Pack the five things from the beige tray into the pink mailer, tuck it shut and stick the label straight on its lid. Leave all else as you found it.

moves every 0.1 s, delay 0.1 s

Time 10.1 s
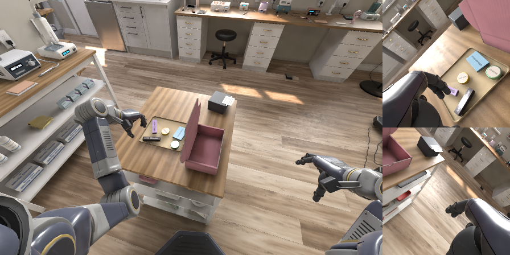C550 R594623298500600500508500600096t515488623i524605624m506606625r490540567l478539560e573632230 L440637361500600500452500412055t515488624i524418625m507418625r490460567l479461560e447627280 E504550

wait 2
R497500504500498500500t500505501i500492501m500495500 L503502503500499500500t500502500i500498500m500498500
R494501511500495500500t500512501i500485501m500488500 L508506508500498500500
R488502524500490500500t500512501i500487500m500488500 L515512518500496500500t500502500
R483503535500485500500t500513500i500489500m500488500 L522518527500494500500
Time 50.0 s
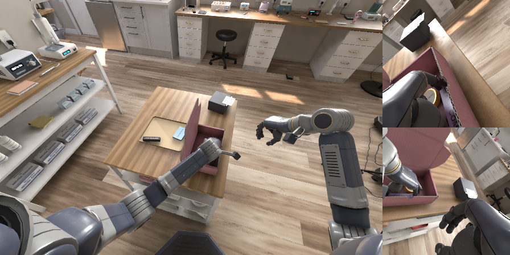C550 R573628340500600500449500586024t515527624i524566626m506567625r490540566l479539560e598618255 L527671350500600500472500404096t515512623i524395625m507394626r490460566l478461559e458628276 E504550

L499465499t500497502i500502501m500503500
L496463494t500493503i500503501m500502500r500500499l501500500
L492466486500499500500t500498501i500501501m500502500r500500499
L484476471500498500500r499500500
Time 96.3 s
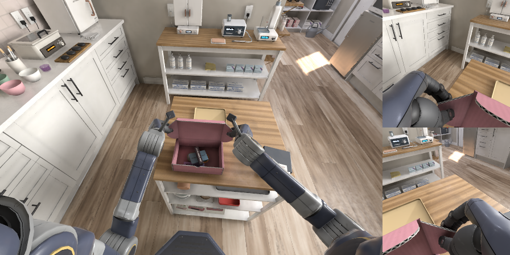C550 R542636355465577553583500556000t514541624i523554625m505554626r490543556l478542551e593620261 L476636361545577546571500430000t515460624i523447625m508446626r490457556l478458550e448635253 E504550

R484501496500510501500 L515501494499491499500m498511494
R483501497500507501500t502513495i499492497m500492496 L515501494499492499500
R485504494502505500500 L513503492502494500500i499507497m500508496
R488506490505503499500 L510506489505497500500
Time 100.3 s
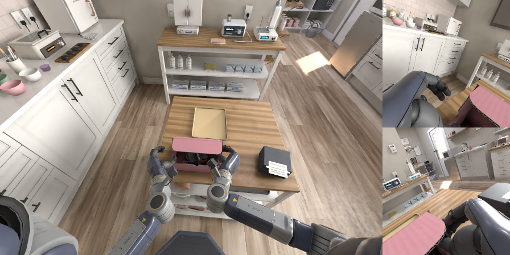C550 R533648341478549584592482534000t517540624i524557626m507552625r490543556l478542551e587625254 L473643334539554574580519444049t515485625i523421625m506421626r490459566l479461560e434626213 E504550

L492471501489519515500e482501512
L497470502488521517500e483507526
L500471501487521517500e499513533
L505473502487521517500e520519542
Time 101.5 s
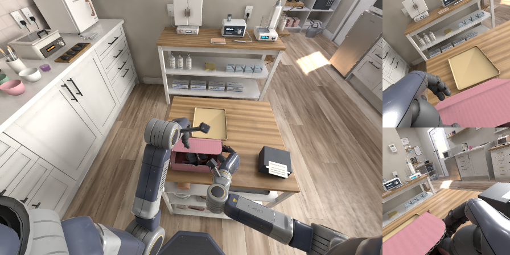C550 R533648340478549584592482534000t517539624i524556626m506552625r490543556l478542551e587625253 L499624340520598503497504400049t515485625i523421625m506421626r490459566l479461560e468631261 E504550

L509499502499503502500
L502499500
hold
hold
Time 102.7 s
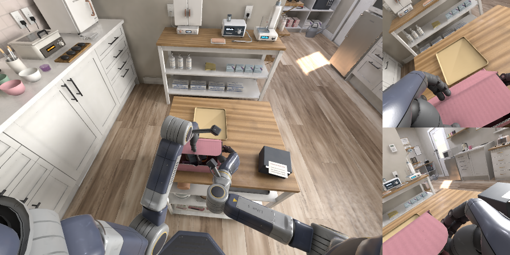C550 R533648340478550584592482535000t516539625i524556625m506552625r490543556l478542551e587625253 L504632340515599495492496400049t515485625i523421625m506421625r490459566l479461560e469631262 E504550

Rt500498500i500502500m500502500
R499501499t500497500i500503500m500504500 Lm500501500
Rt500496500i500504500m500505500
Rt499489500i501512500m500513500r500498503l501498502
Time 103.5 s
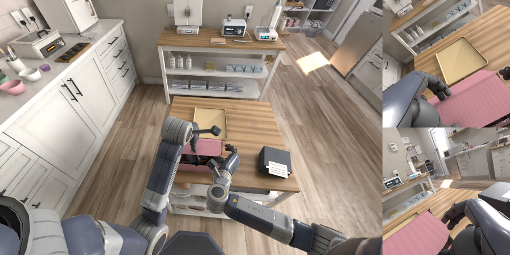C550 R533649340477550583592482535048t515516625i524580626m506578625r490541561l479540555e588625253 L504632339514599495492496400049t515485625i523421625m506421625r490459566l479461560e469631261 E504550

Rr500500502l501499503
Rr500500502
Rl500500502 Lm500501499
R500499499r500500502
R500499498
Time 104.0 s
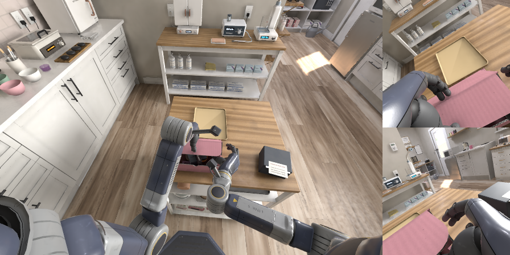C550 R533649340477550583592482535058t515511625i524583626m506583625r490541565l479539559e588625253 L504632339514599495492496400048t515485624i523421625m506421625r490459566l479461560e469631261 E504550

R501499496 Lt499500501m500501500
R501498493
R501498490
R500497483
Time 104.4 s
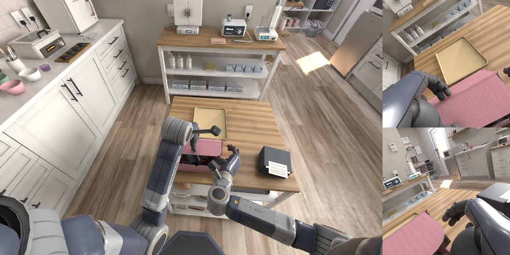C550 R534648338477550583592482535058t515511625i524583626m506584625r490541566l479539559e589624253 L504632339514599495492496400048t515485625i523421625m506422625r490459566l479461560e469631261 E504550

R502496478
R509494478
R516492482500499499500 Lm500501501
R522490492500494496500 L500500499501500500500
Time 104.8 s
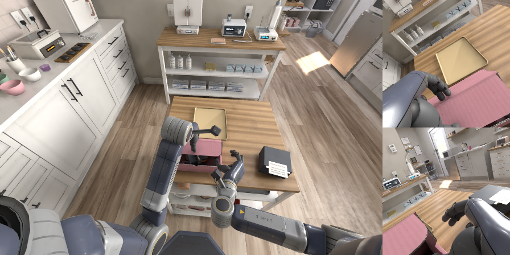C550 R536646330477550583592482536058t515511625i524583626m506584625r490541566l479539559e593622253 L504632339515599495492496400048t515485625i523421625m506422625r490459566l479461560e469631262 E504550

R524490502500488493500 L500501499
R519491513499481488500e540458504 L499502497502500500500
R513492522498475484500e535459495 L499504496504500499500t500499500
R510493526499471483500e530461487 L499506494506500499500
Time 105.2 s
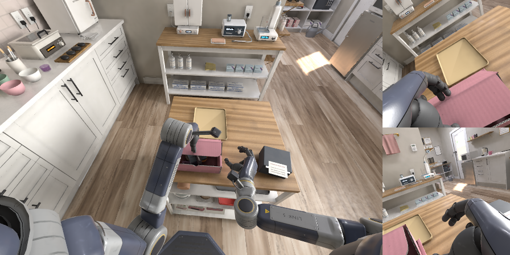C550 R545643332467555577578471555058t515511625i524583626m506584625r490541566l479539559e609607254 L503633339515599498492499400049t514485625i523421625m506422626r490459566l479461560e468631261 E504550

R509493526499470482500e525463487 L499507493508500499500
R509493526499469481500e520466491 L498508493508500499500t501499499m500500499
R508492528499469481500t500499500i500501500m500501500e514471497 L499507494507500499500
R506493528499469482500e508480503 L499505496505500500500
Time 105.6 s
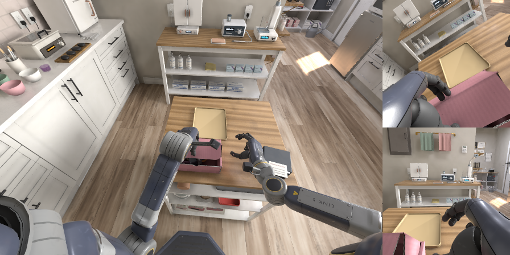C550 R549641344453568557536456582058t515511625i524583626m506584625r490541566l479539559e620591250 L503636337516598508492510401049t515485624i523421625m506422625r490459566l479461560e461634254 E504550

R502494528499469482500e503488510 L499503497503500500500
R495496528500469481500
R487497527500469481500 Lm499501500
R482499526499470482500 L499501499t501499501
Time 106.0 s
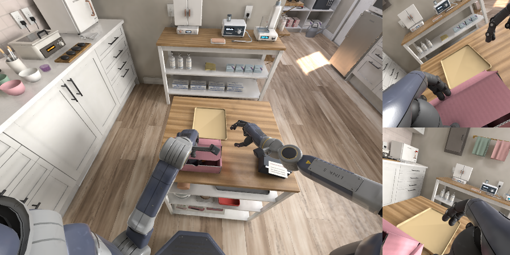C550 R548640356454584530476456587059t515510625i524584626m506584625r490541566l479539559e620584259 L503636337516598512492514401049t515485624i523421625m506421625r490459566l479461560e457635251 E504550

R480500526499471482500
R480501525500471482500 Lm500502501
R479501524500471483500e470499550
R475504520499472483500e464497550
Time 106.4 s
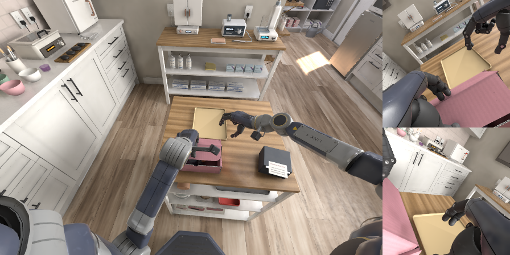C550 R541641366467594513436468569059t515510625i524584626m506584625r490541566l479539559e614582275 L503637336516598512492514401048t515485625i523421625m506421625r490459566l479461560e457635251 E504550

R470508516499473484500
R462513510499476486500
R456519504499480488500 Lt500499500
R454523500500483489500
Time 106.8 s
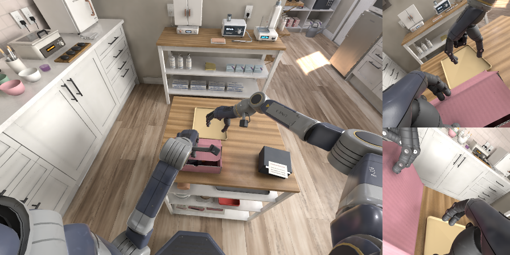C550 R525648372488599501407488536059t515510625i524584626m506584625r490541566l479539559e592580299 L503637336516598512492514401048t515485625i523421625m506422626r490459566l479461560e457635250 E504550

R457525498500484490500
R468527497500488492500 Lm500501499
R480527496501493495500
R491522495 Lt499499499
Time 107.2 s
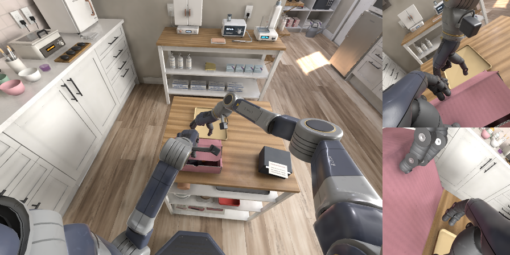C550 R512659371500600500402500518059t515510625i524584626m506584625r490541566l479539559e575583306 L504637336516598512492514401048t516485625i523421625m506421625r490459566l479461560e457635250 E504550

R498516494 Lm501502500
R500508495
R500503496 L500501499501500500500t499500500
R499500497 L500503498504500499500m500502500
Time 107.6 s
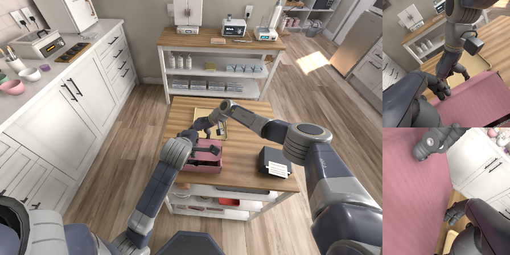C550 R511664369500600500402500518059t515510625i524584626m506584625r490541566l479539559e574586306 L503637336516598513492514401049t515485624i523421625m507422625r490459566l479461560e456635250 E504550

L500505497507500499500
L499508497512500499500
L499511497515500498500m499501500
L500513499513501498500t499499500m499500500
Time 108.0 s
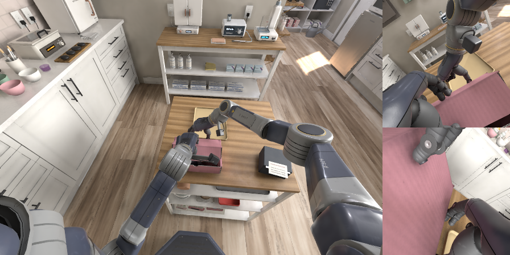C550 R511664369500600500402500518059t515510625i524584626m506584625r490541566l479539559e574586306 L503640336518594528493529405048t515485624i523421625m507423625r490459566l479461560e446635243 E504550

R500499499 L500515502509501499500
L500515506t499498500
L500514508
L501512509499499500500
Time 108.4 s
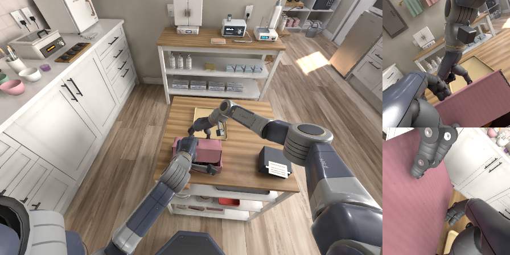C550 R511664369500600500402500518060t515510625i524584626m506584625r490541566l479539559e574586306 L504645338519592535492536407049t515486624i523421625m506422625r490459566l479461560e442635241 E504550

L500512508498499500500m500499500
L500512506
L499512503t501496500m500501500
L499511500t501491500i500503500m500503500r500501500l500499499
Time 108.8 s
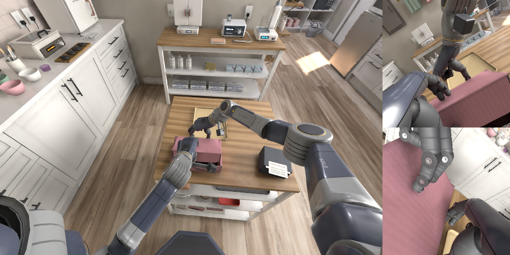C550 R511664370500600501402500519060t515510625i523584625m506584625r490541566l479539559e574586306 L504650340518593533493534406053t514489624i523421625m506421625r490459565l479461560e444635242 E504550

L499510497499500500500t501490499m500505499r500500497l500500498
Rt500499499 L499510496496500500500l500500497
L499509496493500501500i500502500r500500497
L500506497493500501500r500499498l500499498
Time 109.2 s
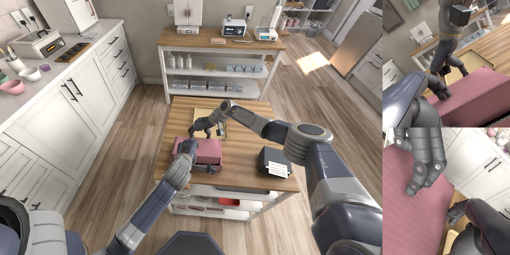C550 R511664370500600501402500519060t515510624i523584626m506584625r490541566l479539559e574586306 L504653339518594530492532406051t515488624i523423625m506420625r490460563l479461557e443635241 E504550

Ri502500499 L500505498
Rt501499500 Lr500499498l500499498
R499499497
Rt500500501
Ri502501501
L500503498
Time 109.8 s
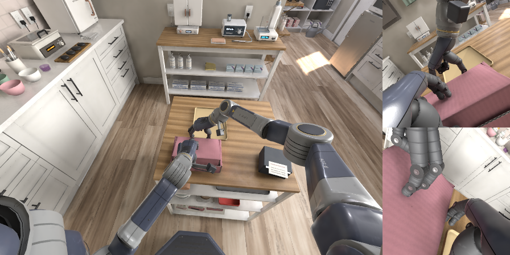C550 R511664369500600500402500519060t515509624i523584625m506584625r490541566l479539559e574585306 L504653339517595527492529405052t515488624i523424626m506419625r490459560l478460555e444635241 E504550

L499503497495500500500l500500499
L498504495492500501500r499500499
L498505492492500502500
L498506489493500503500
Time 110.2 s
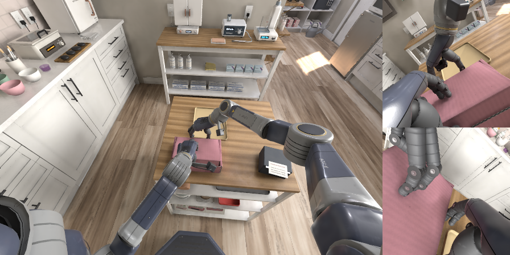C550 R511664369500600500402500518060t515509625i525585626m506584625r490541566l479539559e574585306 L503654337516597520492522403050t515486624i523425625m507419625r490459559l478460554e445635242 E504550

L498507488493500504500t500491499i500501499m499508499
L499507489494499504500t500494500i500502500m500507500r500499498l501499499
Ri500499500 L500508493495500502500t500498500i500499500m500501500r500499499
Ri499500500 L501509496495500501500t500506501i500496500m500497501r500501507l501502506
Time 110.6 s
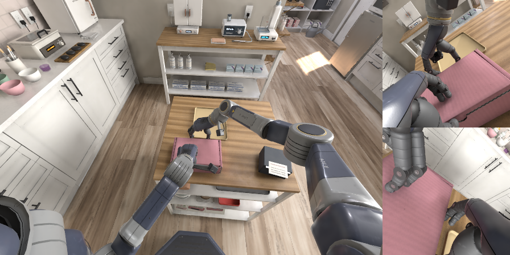C550 R511664369500600500402500518060t515509625i525585626m506584625r490541566l479539559e574585306 L503657333511598513491514401037t515478623i523426625m506425624r490458558l478459553e446635243 E504550

L500507498496500500500m500496501l501502507
Lm500496501r500501506
L500501500499500500500m500497501l500500501
hold
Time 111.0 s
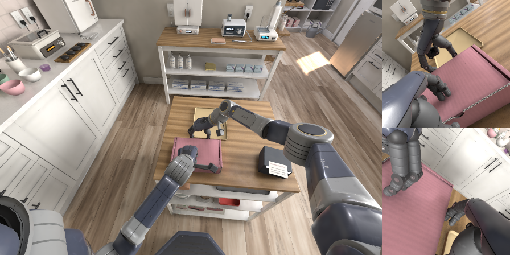C550 R511664369500600500402500518060t515509625i524585626m506584625r490541566l479539559e574585306 L503659332511599509491510401047t515484624i523422625m506423625r490460566l479461560e446635243 E504550

hold
L500500499m501496502
hold
hold
hold
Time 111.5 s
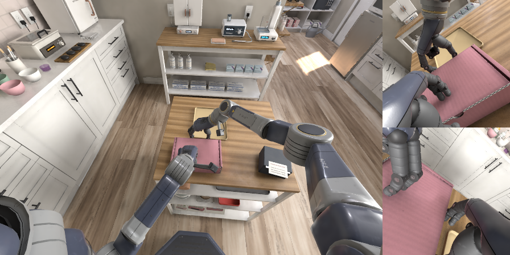C550 R511664369500600500402500518060t515509625i524585626m506584625r490541566l479539559e574585306 L503658332511599509491510401047t515484624i523422625m507422625r490460566l479461559e447635244 E504550

hold
L500502500
L500504501499500500500m500496501
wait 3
R500495501t500507500i500492500m500492500 L500499499
R500490502t500511500i500488500m500488500 L499494499t500496500i500504500m500501501
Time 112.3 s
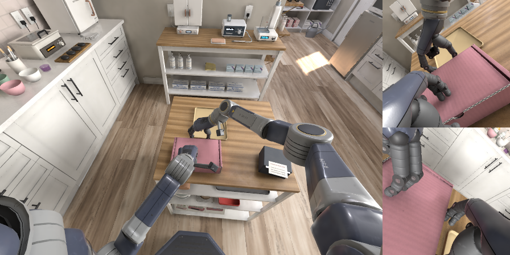C550 R511664369500600500402500518060t515509625i524585626m506584625r490541566l479539559e574586306 L503659333511599509491510401047t515484624i523422625m506423625r490460566l479461559e447635244 E504550

R505483501501501501500t500510500i500488500m500488500 L499484502499500500500t500489500i500511500m500511500
R512478498502502502500t500511500i500487500m500488500 L498476506497499501500t500496500i500501500m500504499
R526477490503504504500t500510500i500494500m500495500 L495476513495499502500t500491498i500503499m500505498r500500497l500499498
R538481480503506505500t500509500i500493500m500495500 L492480521493500502500t500497500i500504500m500505500r501500500l501500500
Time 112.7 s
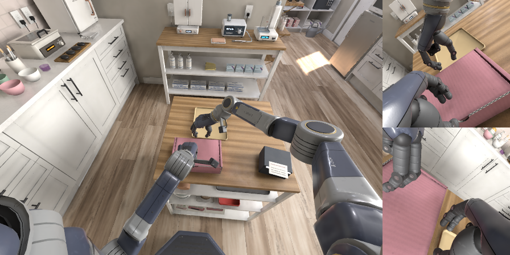C550 R515656369498600502402497520030t515523625i524568626m506568626r490541566l479539559e585581303 L502652334510599505492506400035t515477624i523427625m506427625r490460566l479461559e454635248 E504550

R547483474504508506500m500496500 L490482526492500503500i500503500m500504500r500500501l500500501
R549484471505509507500t500503499i499497499m500497499 L489483527491500504500t500499501i500503501m500503501
R549485469505509508500t501508498i499496499m500495499r500500498l500501499 L489486524492500503500t500499500i500500501m500501500
R548487468505509508500t500501500i500501500m500499500r500499500l500500501 L491489519494500502500t500493498i500504499m500504499r500500498l501500498
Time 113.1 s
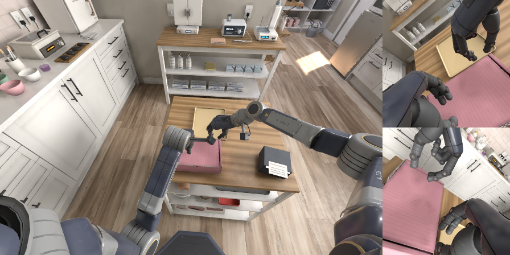C550 R534649358489599511406486532018t515530624i524563625m506564625r490541566l479539559e609580283 L497644345505600492492493401027t515474624i523431625m506432625r490460566l478461560e467631263 E504550

R547491466506511509500i500501500l500500501 L494493511497500502500t499500500i500502500m500501500r500501500l501500500
R546495463507512510500r500500501 L496496505499500501500r500500501
R545497461507512511500t500498500 Lt500503501r500500501l500500501
R545499460507513511500
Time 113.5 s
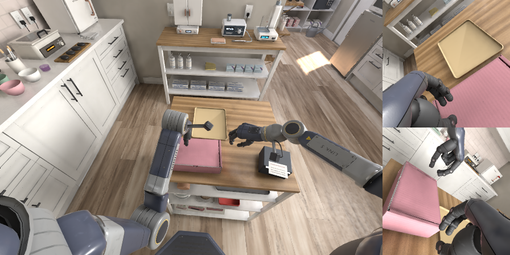C550 R555645344478595523416469544017t515531625i523563625m506563625r490540566l478539560e621589250 L495642350503599488492488401024t515473624i523433626m506434625r490460566l479461560e470629267 E504550

R545501460507514511500
R543501462507513511500e475531426
R535500469506510509500
R526500476505508507500
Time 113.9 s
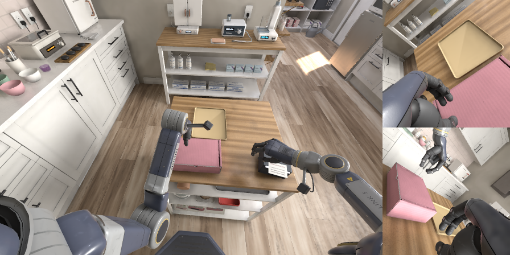C550 R573645328469586540433450555018t515530624i523563625m506563625r490540566l478539560e612601219 L495642350503599488492488401024t515473624i523433626m506434625r490460566l479461560e469629268 E504550

R522501479504506505500e495494475
R521501480503506506500e516465484
R523501479503507506500e524450490
R524502478504508506500e521451496
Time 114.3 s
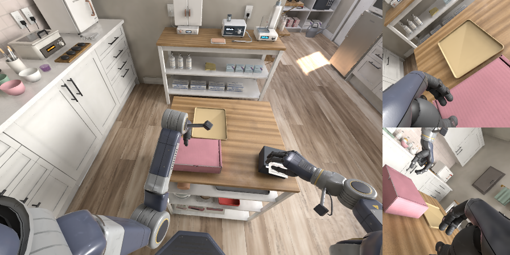C550 R582644321466581547442442557018t515530624i523563625m506563625r490540566l478539560e613596211 L495642350503599488492488401024t515473624i523433626m506434625r490460566l479461560e470629268 E504550

R524501478505508506500e515461500
R522502480505509507500e509473501
R519505483506510509500e505485502
R514508487506510508500e502497503
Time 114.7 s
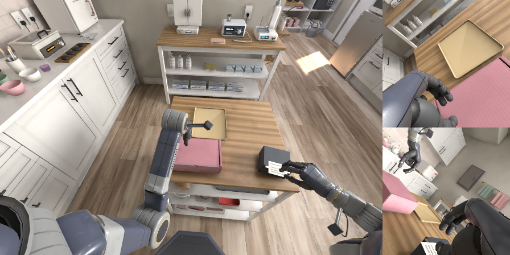C550 R593646311465573558458432560018t515530624i523563625m506563625r490540566l478539560e619577209 L495642350503599488492488401024t515473624i523433626m506434625r490460566l479461560e470629268 E504550

R507508494505508505500e500505503
R501505498503504503500
hold
hold
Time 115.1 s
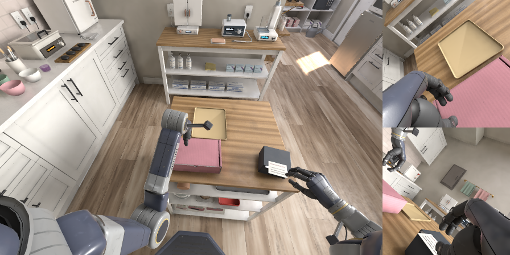C550 R596649309465567566469426559018t515530624i523563625m506563625r490540566l478539560e619579210 L495642350503599488492488401024t515473624i523433626m506434625r490460566l479461560e469629268 E504550

hold
hold
R499505499502501501500t500499500i500501500m500501500
R499511498505501503500
R500519498509501505500
